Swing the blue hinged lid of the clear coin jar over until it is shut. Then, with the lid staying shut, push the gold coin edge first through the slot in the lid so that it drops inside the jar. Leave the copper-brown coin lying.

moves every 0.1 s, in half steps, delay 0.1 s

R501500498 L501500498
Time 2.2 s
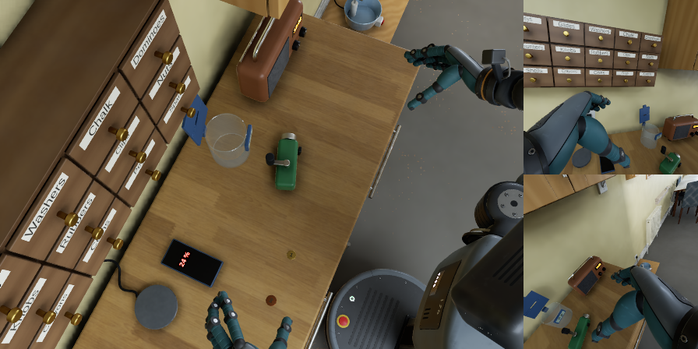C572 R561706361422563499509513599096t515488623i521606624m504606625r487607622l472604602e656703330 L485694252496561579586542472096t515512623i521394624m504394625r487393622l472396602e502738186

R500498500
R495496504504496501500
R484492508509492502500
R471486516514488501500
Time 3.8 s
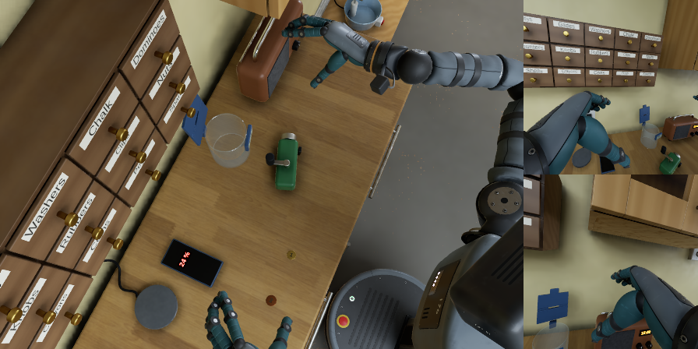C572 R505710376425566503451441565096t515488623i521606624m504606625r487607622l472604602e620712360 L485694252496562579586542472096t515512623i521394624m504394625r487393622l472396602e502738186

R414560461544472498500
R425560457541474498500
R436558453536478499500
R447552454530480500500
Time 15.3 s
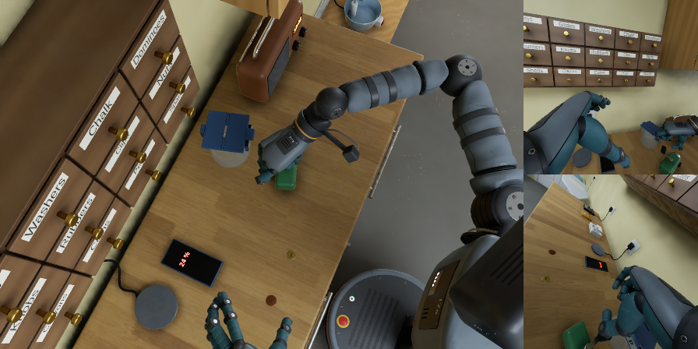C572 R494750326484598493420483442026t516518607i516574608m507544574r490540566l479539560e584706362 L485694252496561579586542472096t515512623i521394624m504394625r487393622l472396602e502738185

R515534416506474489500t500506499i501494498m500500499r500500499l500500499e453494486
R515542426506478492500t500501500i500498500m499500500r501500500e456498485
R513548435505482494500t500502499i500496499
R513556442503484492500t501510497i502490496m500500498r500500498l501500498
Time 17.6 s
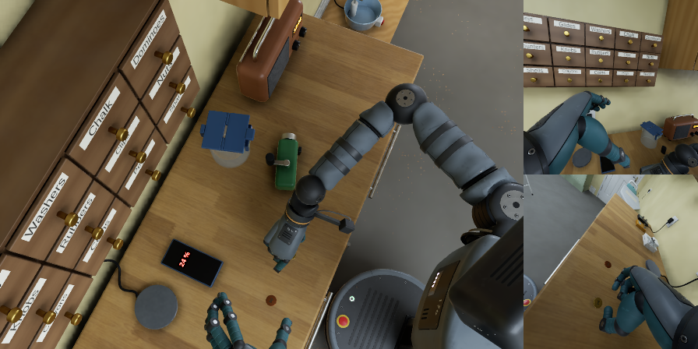C572 R500784290500600500445500417020t517523606i517571608m506544574r490540566l478539560e560714352 L485694251496561579586542472096t515512623i521394624m504394625r487393622l472396602e503738185

R502538501502500501500
R504536501
R503530500
R502520501
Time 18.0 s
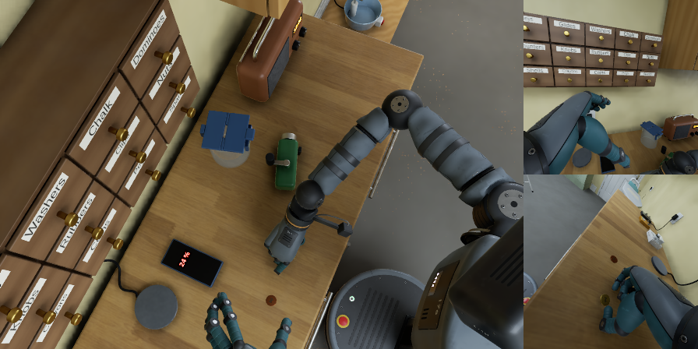C572 R500792290500600500445500417020t517523606i517571608m506544574r490540566l478539560e559718351 L485694251496561579586542472096t515512623i521394624m504394625r487393622l472396602e503738185

R504512501
R503506500
hold
hold
Rt500503500i500498500
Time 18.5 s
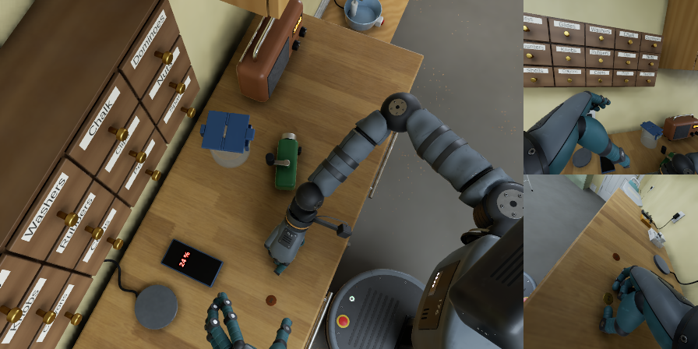C572 R500794290500600500445500417020t517523606i517571607m506544574r490540566l478539560e558721350 L485694251496561579586542472096t515512623i521394624m504394625r487393622l472396602e503738185

Rt501505500i501495500
R504502501
Ri501496500
Ri500496501
Rt500501500i500496501
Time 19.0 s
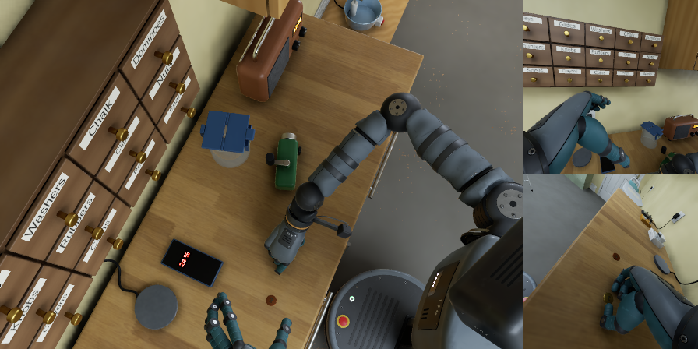C572 R500794290500600500445500417013t517527606i518566607m506544574r490540566l478539560e558721350 L485694251496561579586542472096t515512623i521394624m504394625r487393622l472396602e503738185

Rt500502500i500496501
Rt500503500i500495500
R503502502t500504500i500495500
Rt500500499i500499500
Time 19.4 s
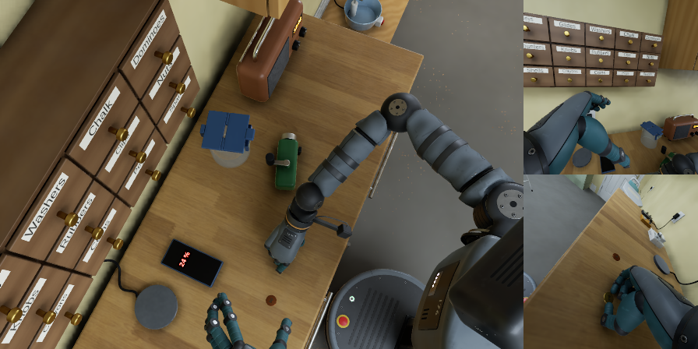C572 R500794290500600500445500417009t517529606i518562608m506544574r490540566l478539560e558721350 L485694251496561579586542472096t515512623i521394624m504394625r487393622l472396602e503738185

Rt500502498i500497498m500500498r500500499l501500499
Rt501503498i501496498m500500497r500500497l501500497
Rt501504499m500500497
Rm500500497r500500497l500500497
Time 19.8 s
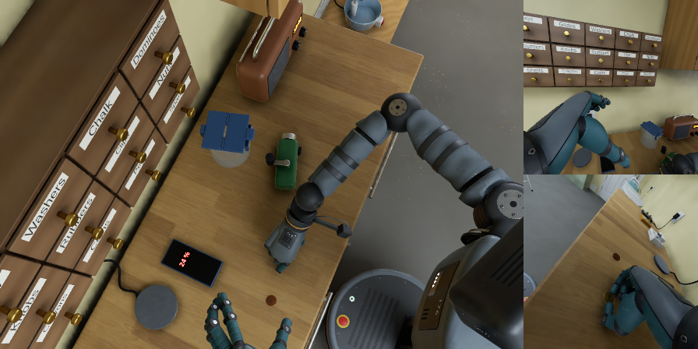C572 R500794290500600500445500417009t517530606i518562607m506544572r490540565l479539559e559721350 L485694251496561579586542472096t515512623i521394624m504394625r487393622l472396602e503738185

Rm500500497r500500497l500500498
Rm500500497l500500498
Rt500503498m500500497r500500497l501501498
hold
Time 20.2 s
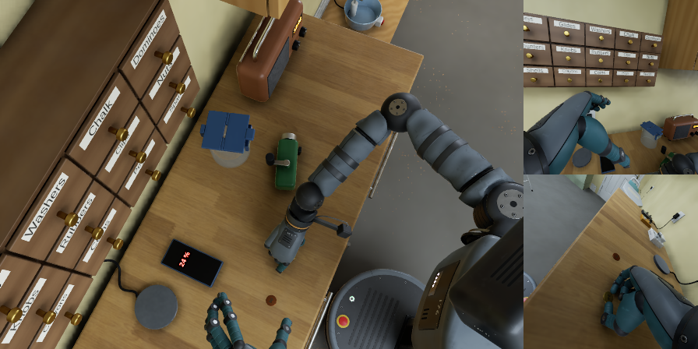C572 R500794290500600500445500417008t518530607i518562608m506544569r490540561l479539555e559721350 L485694251496561579586542472096t515512623i521394624m504394625r487393622l472396602e503738185

R503498500m500500497r500501498l500501498
R502492501
R501476506502500504500m500501498r500501499
R498458509504498511500t499501499i500497499m500500501r500501500
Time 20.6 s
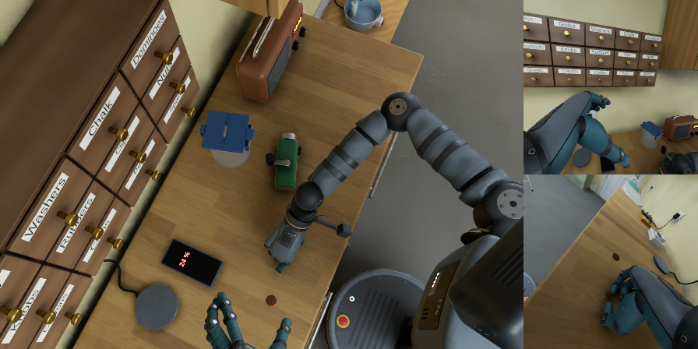C572 R500793290500600500445500417008t518530606i518563608m506544565r490541559l479541553e559720351 L485694251496561579586542472096t515512623i521394624m504394625r487393622l472396602e503738185

R497440515507494518500l500500501
R492428524509492522500m500500502r500500501
R488424533511492526500t500501499m500500502
R482426541513490529500
